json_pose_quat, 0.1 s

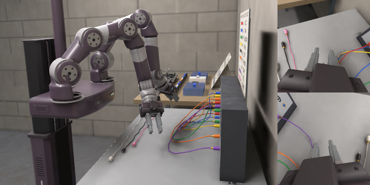R 389 -77 97, 31 -64 -70, -87 -49 7, 29. L 402 350 130, 34 64 -69, 86 -51 -5, 29. Base. Camera 641 -1209 510, -26 94 -21, 96 26 -3
{"right": {"position": [0.389, -0.077, 0.097], "rotation": [0.222, 0.803, -0.455, 0.316], "gripper": 0.029}, "left": {"position": [0.402, 0.350, 0.130], "rotation": [0.214, -0.805, -0.445, -0.330], "gripper": 0.029}, "base": [0.000, 0.000, 0.000]}

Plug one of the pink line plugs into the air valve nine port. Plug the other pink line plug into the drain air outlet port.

{"right": {"position": [0.365, -0.069, 0.091], "rotation": [0.239, 0.763, -0.519, 0.303]}, "left": {"position": [0.373, 0.395, 0.114], "rotation": [0.235, -0.764, -0.514, -0.312]}}
